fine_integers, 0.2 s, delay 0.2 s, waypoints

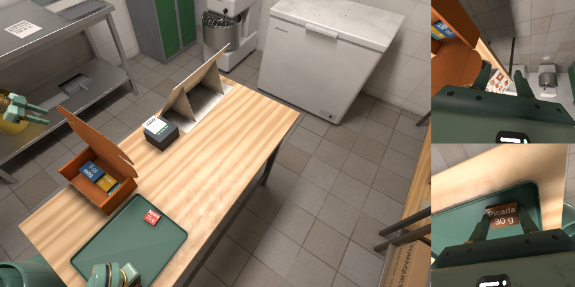R 507 -469 18, 0 0 -100, -100 -4 0, 59. L 625 228 206, 58 -23 -78, 36 93 0, 50. Base. Camera 657 -716 911, 42 41 -81, 71 -71 0
50671,-46861,1771,-22638,21777,68,5890,62487,22756,20577,4578,24303,-1621,4967,0,0,0

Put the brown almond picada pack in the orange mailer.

50845,-46749,4224,-22597,21741,12,4900,62516,22787,20517,4567,24344,-1580,4967,7,-15,1
